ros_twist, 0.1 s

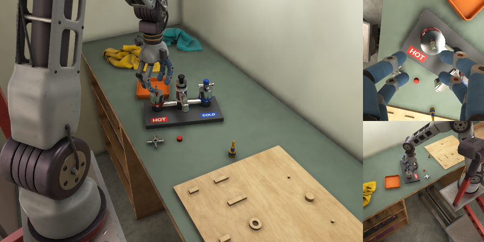R 649 323 152, -1 -1 -100, 94 34 -1, 48, tips 18 -32 146, 18 32 147, -18 32 147, -18 -32 147. Base. Camera 348 -484 690, 34 69 -64, 90 -44 -1

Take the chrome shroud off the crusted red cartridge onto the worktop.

twist: {linear: {x: 0.028, y: 0.066, z: -0.049}, angular: {x: 0.00, y: 0.00, z: 0.00}}
gripper: {position: 0.048}
thumb: {thumb_x: 0.000, thumb_y: 0.000, thumb_z: 0.000}
index: {index_x: 0.000, index_y: 0.000, index_z: 0.000}
middle: {middle_x: 0.000, middle_y: 0.000, middle_z: 0.000}
ring: {ring_x: 0.000, ring_y: 0.000, ring_z: 0.000}
cmd_vel: {linear: {x: 0.000, y: 0.000}, angular: {z: 0.00}}
